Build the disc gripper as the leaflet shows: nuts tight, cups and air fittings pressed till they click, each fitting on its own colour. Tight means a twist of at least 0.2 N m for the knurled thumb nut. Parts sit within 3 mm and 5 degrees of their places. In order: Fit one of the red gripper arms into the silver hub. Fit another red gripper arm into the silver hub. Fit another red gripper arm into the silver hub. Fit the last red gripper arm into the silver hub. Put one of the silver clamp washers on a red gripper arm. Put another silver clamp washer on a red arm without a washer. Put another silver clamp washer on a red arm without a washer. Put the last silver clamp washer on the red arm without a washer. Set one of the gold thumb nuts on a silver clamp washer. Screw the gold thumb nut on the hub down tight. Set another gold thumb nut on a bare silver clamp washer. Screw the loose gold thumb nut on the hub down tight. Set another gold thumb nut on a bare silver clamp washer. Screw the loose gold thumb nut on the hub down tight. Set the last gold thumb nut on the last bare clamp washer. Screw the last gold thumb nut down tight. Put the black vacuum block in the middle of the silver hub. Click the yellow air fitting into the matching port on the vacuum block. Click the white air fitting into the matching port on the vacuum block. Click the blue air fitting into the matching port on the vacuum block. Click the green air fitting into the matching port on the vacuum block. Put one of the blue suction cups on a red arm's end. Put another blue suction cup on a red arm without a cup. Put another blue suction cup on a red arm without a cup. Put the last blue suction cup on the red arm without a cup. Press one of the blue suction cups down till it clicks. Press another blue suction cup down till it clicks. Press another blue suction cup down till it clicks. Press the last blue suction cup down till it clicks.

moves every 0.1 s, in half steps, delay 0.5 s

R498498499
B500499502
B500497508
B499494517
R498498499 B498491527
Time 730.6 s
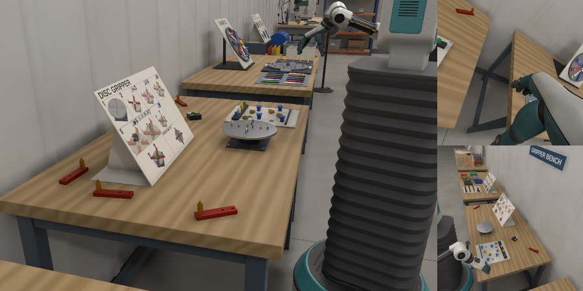C521 R614564728500600500416500554096t515488623i521606624m504606625r487607622l472604602e706541690

B498488535
B498485544
B498483551
B497481558
B497478565
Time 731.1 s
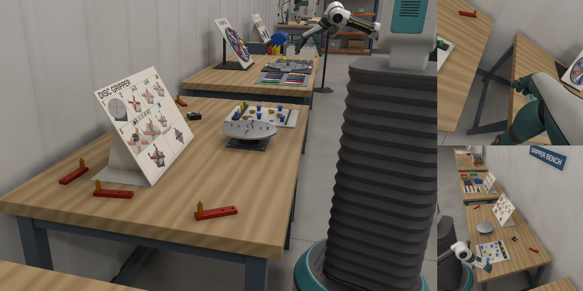C521 R610564728500600500414500551096t515488623i521606624m504606625r487607622l472604602e705541692

B497476570
B498475575
B497473579
B497472582
B497471586
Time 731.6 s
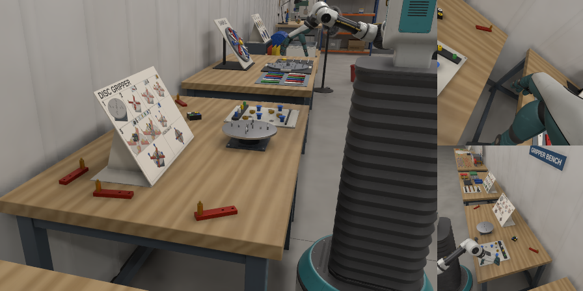C521 R591564724500600500406500534096t515488623i521606624m504606625r487607622l472604602e692541705

B497471587
B497471587
B497471585
B497471584
B497473580
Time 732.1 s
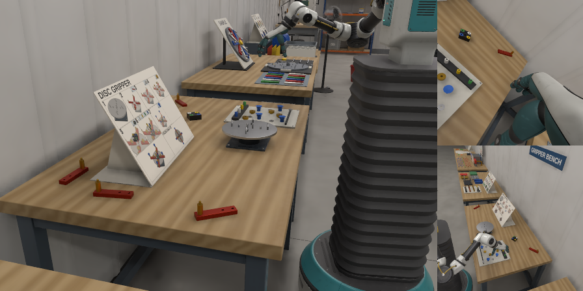C521 R563564712500600500400500507096t515488623i521606624m504606625r487607622l472604602e666541721

B497474578
B497476573
B497477567
B498479560
B498481554
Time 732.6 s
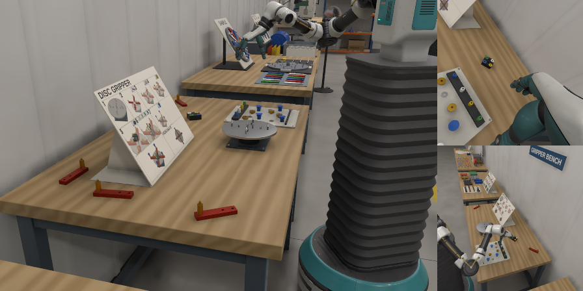C521 R537564691500600500403500476096t515488623i521606624m504606625r487607622l472604602e632541730

B498485546
B498487539
B498490531
B499493522
B499496513
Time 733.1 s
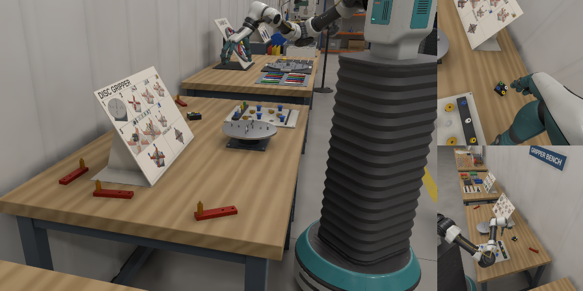C521 R522564668500600500412500453096t515488623i521606624m504606625r487607622l472604602e603541730

hold
hold
hold
hold
hold
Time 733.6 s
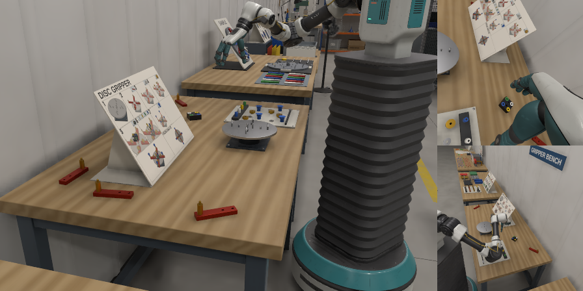C521 R517564656500600500418500443096t515488623i521606624m504606625r487607622l472604602e589541726

R498498499
R491494503502502501500
R473486511502502504500
R450476522504506508500
R428466536507508512500
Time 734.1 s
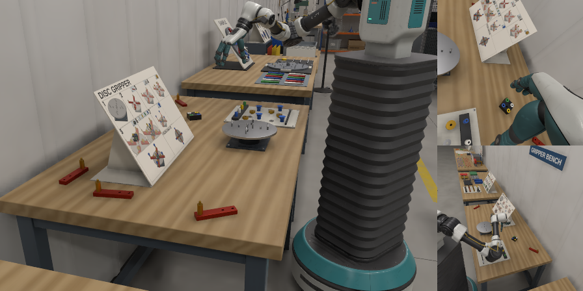C521 R517564655500600500418500443096t515488623i521606624m504606625r487607622l472604602e588541726

R415458549507510512500
R410452560509510511500
R409450564509510511500
R416452564509510508500
R427454562508510506500
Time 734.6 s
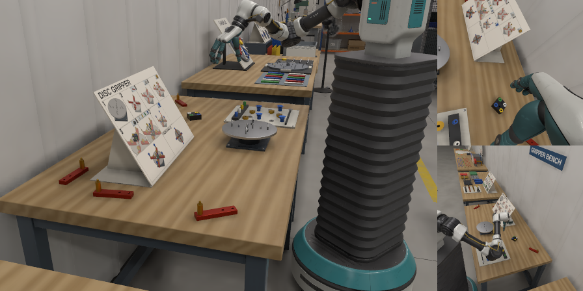C521 R509561659497600502416499445096t515488623i521606624m504606625r487607622l472604602e586541725

R440458558507508504500
R453464548505506503500
R466472537504504501500
R479480524
R489488512
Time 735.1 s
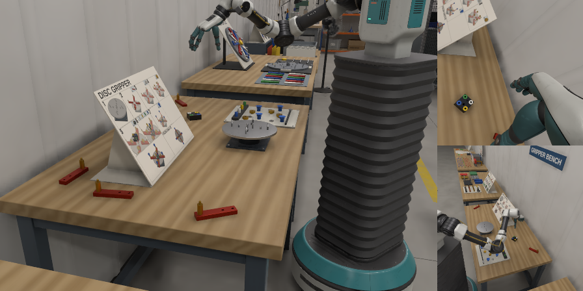C521 R487550674490599509412495452096t515488623i521606624m504606625r487607622l472604602e578539716

hold
R503494499
hold
hold
hold
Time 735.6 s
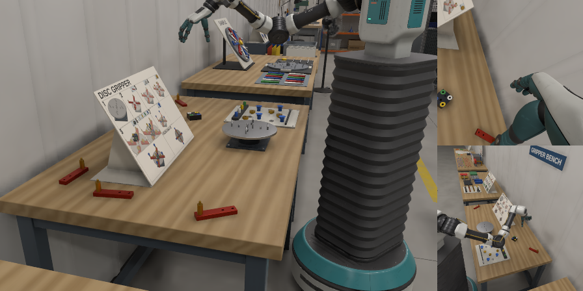C521 R477544684490599512411496455096t515488623i521606624m504606625r487607622l472604602e570535709

hold
hold
R505492496
hold
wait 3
R503500499
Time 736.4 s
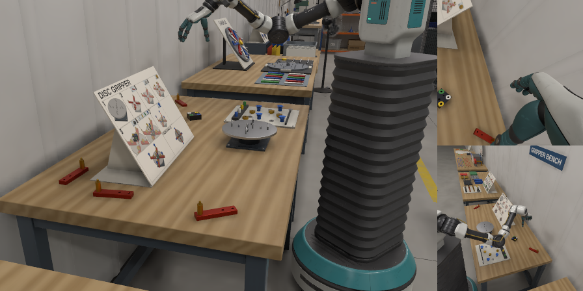C521 R476544684490599512411496455096t515488623i521606624m504606625r487607622l472604602e570535708

R503510499e501512503
R506522499e499524504
R506536499e499540504
R503542499e499546504
R503552499e501550506
R503556499e503550507
R503550499e500546507
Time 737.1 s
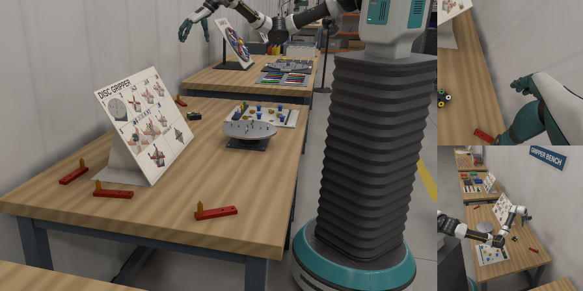C521 R477545684489599512411496455096t515488623i521606624m504606625r487607622l472604602e570535708

R503544499e498544506
R503540499500500500500e497542505
R503542499e498544506
R503544499e497544508
R503544499e499544509
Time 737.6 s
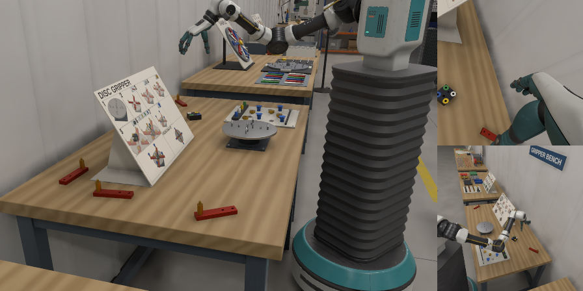C521 R477558684490599513411496455096t515488623i521606624m504606625r487607622l472604602e571547710

R503544499e499544512
R504544498e499542512
R504544498e499540512
R503542499e499538512
R503540499e500536514
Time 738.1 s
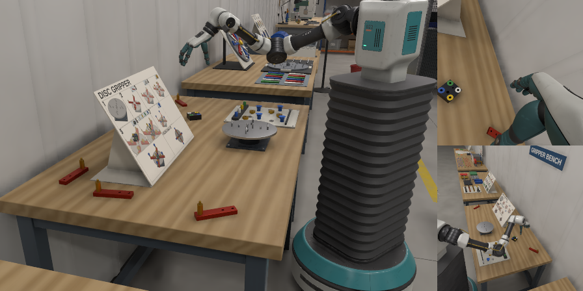C521 R477570684490599513411497455096t515488623i521606624m504606625r487607622l472604602e570558711

R503542499e500536514
R503542499e501534517
R503540499e501532517
R504538501e501528520
R504538501e502526523
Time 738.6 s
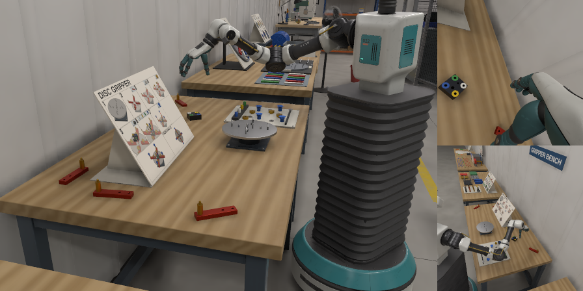C521 R477582684490599513411497455096t515488623i521606624m504606625r487607622l472604602e570569714

R504532501e501520524
R503522499e500512522
R503508499e502504516
hold
hold
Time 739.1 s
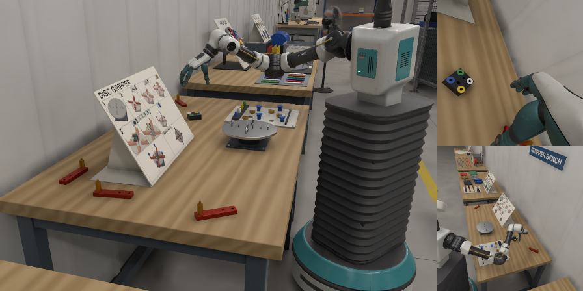C521 R477593684490599513411497455096t515488623i521606624m504606625r487607622l472604602e570577718

hold
R503500499500500500500
hold
hold
hold
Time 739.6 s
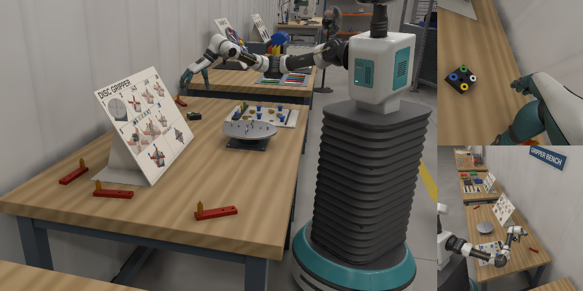C521 R477597684490599513411496455096t515488623i521606624m504606625r487607622l472604602e570579723

Ri501500500m501500500r500484501l500495502
Ri502500500r500456492l502471507
Ri502500500m502500500r502438465l506442491
Rr503453448l507442463
Rr502480458l505469455
Rr501497481l501494468
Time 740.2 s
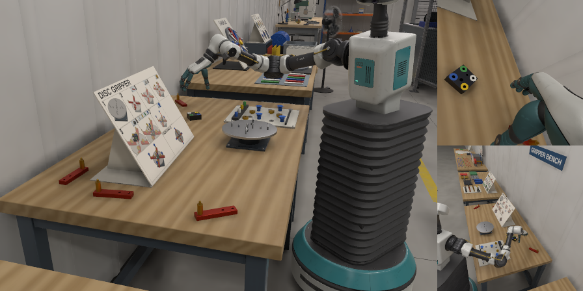C521 R477597684490599512411496455096t515488623i521606624m504606625r487606622l472604602e570579723

hold
R503496499t500503501i500496501m500496500r500501496l500500495
R498480506t500512501i500485501m500488500
R493458517m500488500
R477456545t500512500i501489500m500488500
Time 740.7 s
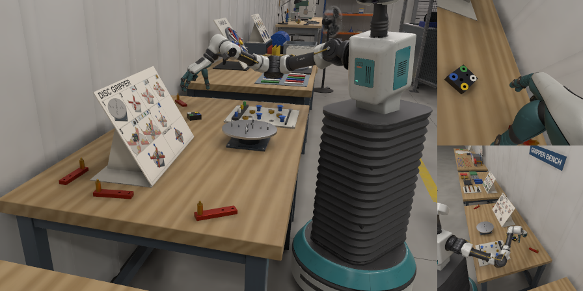C521 R477597684490599512411496455096t515488623i523606624m506606625r490539571l479538567e570579723

R460472574t500511500i501489500m500488500
R444490598t500513500i500488500m500488500
R439498609t500513500i500489500m500488500
R442518601501500503500t500511500i500490500m500488500
R450542589t500509500i500495500m500495500
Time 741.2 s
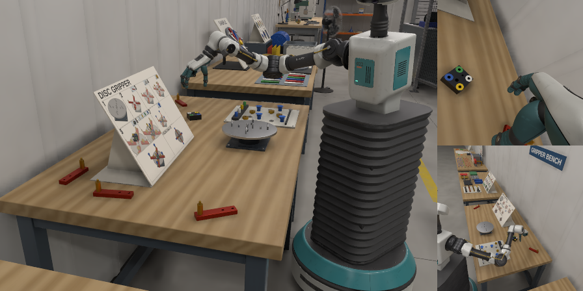C521 R475593686490599512411496455078t515499624i523591625m506595625r490540566l478539559e569579722

R466566566t500502500i500496500m500495500
R481578543t500503500
R494578520t500503499i500496499m500497499
R500568507t500501500i500500499m500499500
R504542501t500501500i500501500
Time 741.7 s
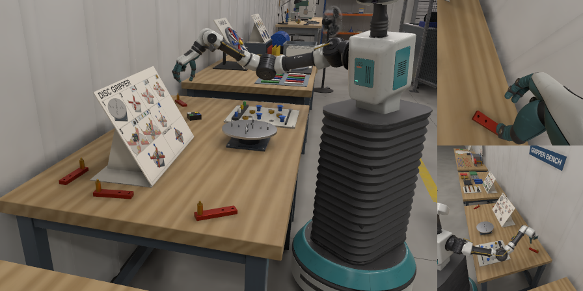C521 R461593710490599511411496455043t515517624i524574626m506576625r490540566l478539559e561577711

R506518499
hold
hold
hold
R501508498
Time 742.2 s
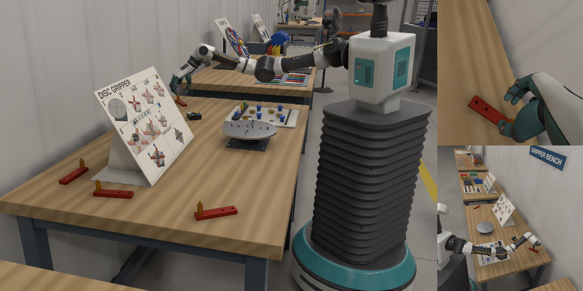C521 R456611718489599512411496455035t515521624i524571625m506572625r490540566l478539559e559579707

R499520497
R502532497501500498500
R504532498
R506528499
R506518499
R507508500
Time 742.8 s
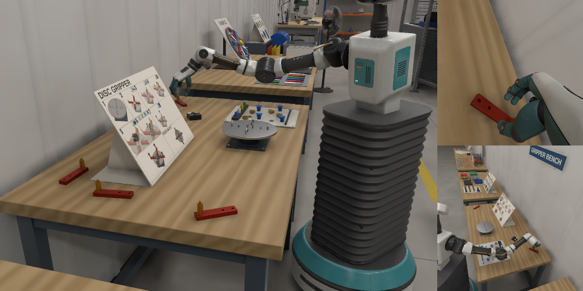C521 R456614718489599512411495455036t515521624i524573625m506572625r490540566l478539559e559580707

R506502499
hold
hold
hold
hold
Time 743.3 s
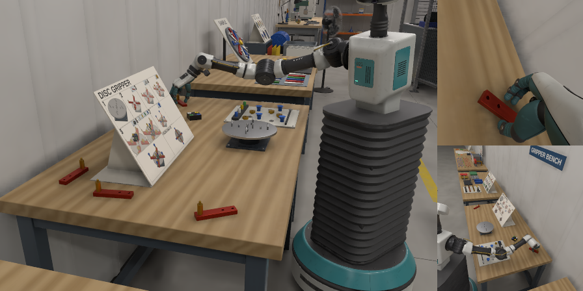C521 R455621717490599513411496455036t515521624i524573625m506572625r490540566l478539559e559582705

R506498499t500505500i500495500m500495500
R507500497
Ri500495500m500495500
Rt500505500i500495500m500495500
Ri500495500m500495500
Rt501505500i500495500m500495500
Rt501505500i500494500m500494500
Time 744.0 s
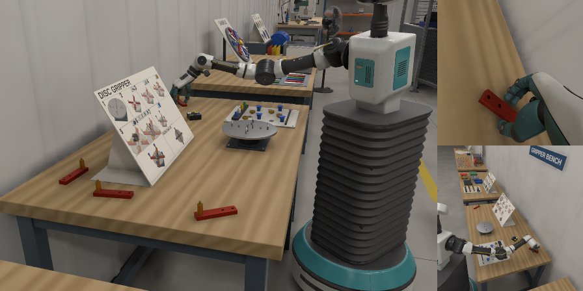C521 R456622717490599513411497455034t515522624i524571625m506571625r490540566l478539559e559582705

Rt501501500i500494500m500500499
R506498499t501506499i499497499m500497499
R507494500t502515496i499494498m500494497r500500498l501501498
R507488500t502524492i498491496m500490496r500500497
R504478501t503525492i498489496m500489495r500500497l501500497
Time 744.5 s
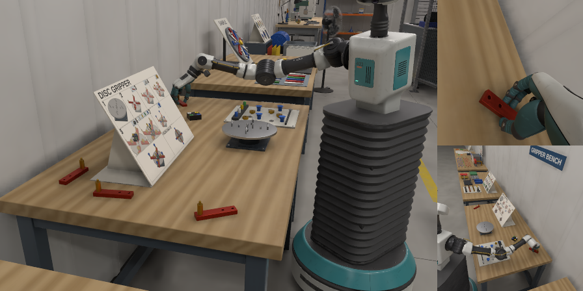C521 R456622717489599513411496455022t514526625i524564626m506563626r490540566l478539559e559582705

R506472499i498488496m499488495r500500497l500500498
R506470499r500500497l500500498
R507480500r500500497l500500498
R506488499r500500497l501501498
hold
Rt502524492r500501497l500501498
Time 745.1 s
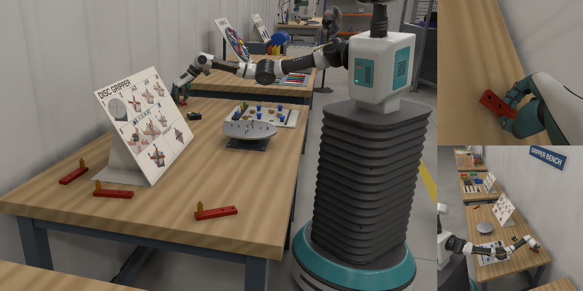C521 R455620717490599513411496455018t515529624i524562625m507562625r490540563l479539557e559582705

hold
hold
Rr500501498l500501498
R507494497
hold
Rr499502499
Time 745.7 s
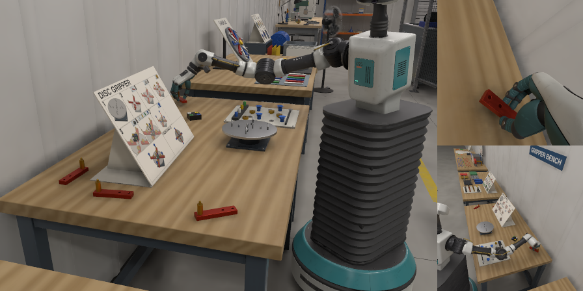C521 R456617717490599513411496455018t515528624i524562626m506562625r490541558l479541553e559581706

R507494500
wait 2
R506468494499498502500
R510440485499494502500
R521420461499490502500
R533430433500486500500
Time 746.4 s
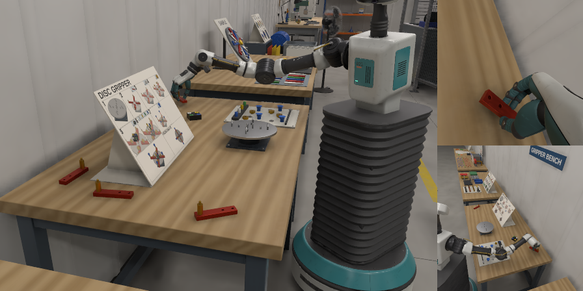C521 R456617717490599513411496455018t514528624i524562626m506562625r490543555l478542551e559581706

R544452405500482500500
R551474387500478500500
R555496378500476500500
R552506379498476499500
R552512379498476499500
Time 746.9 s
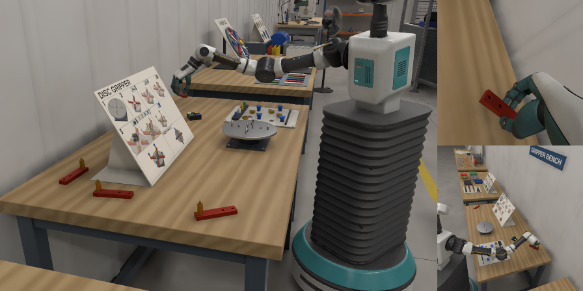C521 R457609714488599512412495452018t514528624i524562626m506562625r490543555l478542551e560580708

R553512377498476499500
R553510381500478500500
R549508386498480499500
R543506399498484499500
R538504415500488500500
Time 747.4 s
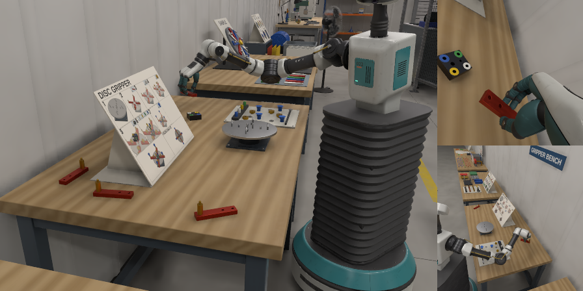C521 R468603688486598511422496437018t514528624i524562626m506562625r490543555l478542551e566584716

R524502446500492500500
hold
hold
hold
hold
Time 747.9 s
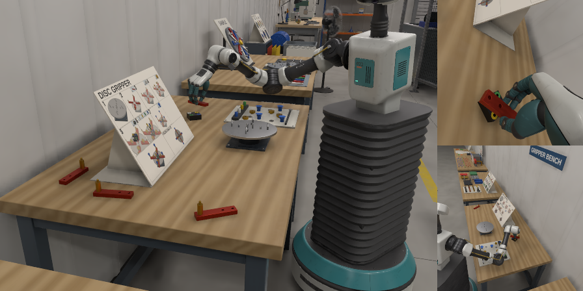C521 R480607660485599508434496425018t514528624i524562626m506562625r490543555l478542551e567595707

hold
hold
R501496498
R500496500
hold
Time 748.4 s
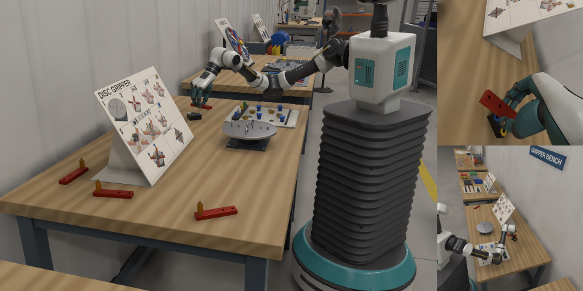C521 R483608654485599507437496422018t514528624i524562626m506562625r490543555l478542551e567599702

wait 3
R503488499
R503476499e501484496
R503460499e503468492
R504448501499500502500e505456489
R506442499t501524492e503454488
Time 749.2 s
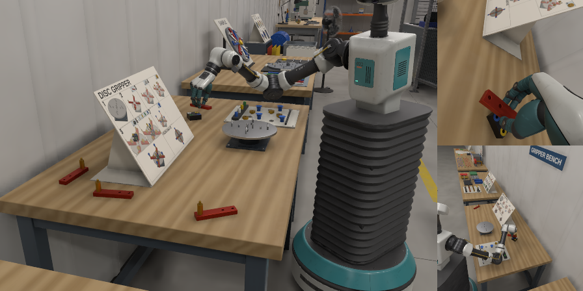C521 R483608654485599507437496422018t514528624i524562626m506562625r490543555l478542551e566599701

R503440499e500454486
R501444498e501454484
R503452499e503454488
R503454499e505454489
R503452499e505454489
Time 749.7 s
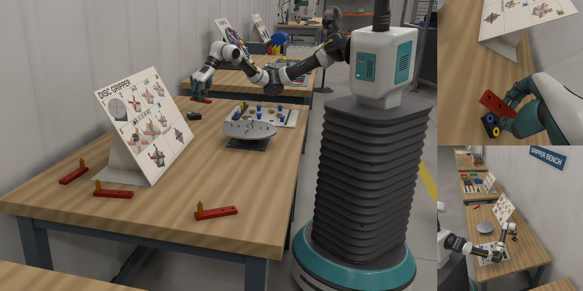C521 R483600654485599506437495422018t514528624i524562626m506562625r490543555l478542551e567594700

R504448498e504452491
R503450499e504452491
R503450499e503452492
R503454499e504454493
R503454499e504454493
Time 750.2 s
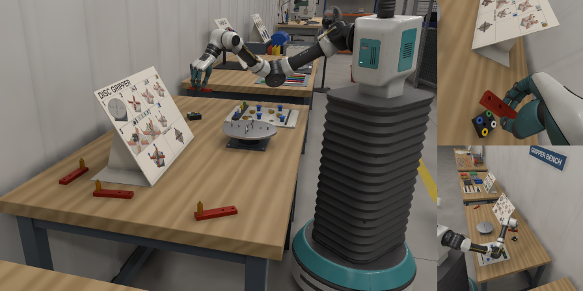C521 R483588654485599506437495422018t513528624i524562626m506562625r490543555l478542551e567583697

R503456499e504454493
R504450498e502452494
R504452498e502452494
R503454499e503454495
R503456499e502454497
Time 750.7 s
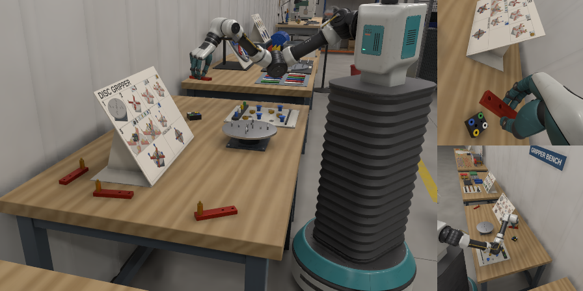C521 R483577654485599506437495422018t513528624i524562626m506562625r490543555l478542551e568571694

R503456499e502454497
R503464499e504456498
R503474499e506466499
R506486499e504482501
Rt503524492
